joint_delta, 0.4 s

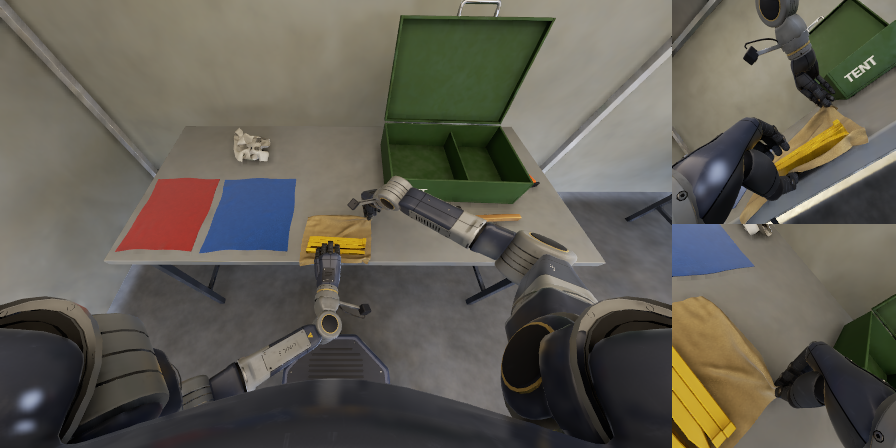R joints 35 56 -93 77 39 -54 38, 559 -112 53, -10 -3 -99, 96 25 -10, 0, tips 12 39 125, 18 50 125, 3 48 126, -12 47 122, -28 49 109. L joints -49 -11 -8 80 -97 -56 110, 415 5 31, 71 -1 -70, -70 2 -71, 34, tips 15 -23 124, 21 -72 125, 4 -72 125, -13 -70 122, -27 -72 109. Torso joints 636. Base. Head 0 57. Camera 103 -1 704, 54 0 -84, 0 -100 0

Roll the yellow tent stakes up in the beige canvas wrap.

Rt506530487i501484493m502492496r500501500l500500500 L500497496504512501497489t500495500i500506500m500506500r500507500l500507500 B500500500 E501500
